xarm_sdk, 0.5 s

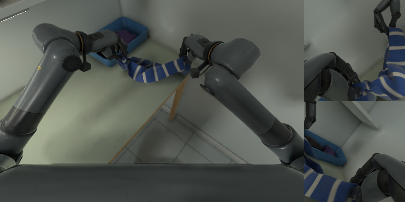R 513 -119 1003, 36 14 -92, 87 32 38, 0, tips 14 41 123, 24 51 125, 6 56 123, -13 50 121. L 529 119 1000, 27 -27 -93, -66 65 -38, 0, tips 18 -41 122, 25 -59 123, 6 -56 126, -13 -52 121. Base. Head 0 60. Camera 117 0 1370, 50 0 -87, 0 -100 0
right.set_servo_cartesian([512.9, -119.5, 1003.4, 157.6, -0.4, 110.1])
right.set_gripper_position(0)
right.move_thumb(13.8, 41.5, 122.6)
right.move_index(23.8, 51.3, 125.1)
right.move_middle(5.6, 56.5, 122.5)
right.move_ring(-12.8, 50.1, 120.6)
left.set_servo_cartesian([528.6, 118.8, 999.7, -157.8, 0.0, -134.8])
left.set_gripper_position(0)
left.move_thumb(17.8, -41.0, 121.8)
left.move_index(24.6, -58.9, 123.5)
left.move_middle(5.6, -55.6, 125.7)
left.move_ring(-13.0, -52.2, 121.1)
base.move(0.0, 0.0, 0.0)
head.move(0.0, 60.2)

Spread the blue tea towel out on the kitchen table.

right.set_servo_cartesian([511.4, -128.2, 1025.9, 154.7, 0.1, 115.2])
right.move_thumb(20.2, 67.0, 110.3)
right.move_index(22.9, 34.4, 117.3)
right.move_middle(5.6, 53.1, 121.0)
right.move_ring(-12.7, 50.6, 121.4)
left.set_servo_cartesian([509.7, 128.5, 1021.2, -155.2, -0.5, -132.3])
left.set_gripper_position(1)
left.move_thumb(20.0, -62.3, 111.5)
left.move_index(23.7, -47.8, 118.5)
left.move_middle(5.6, -43.6, 120.0)
left.move_ring(-13.1, -52.1, 121.1)
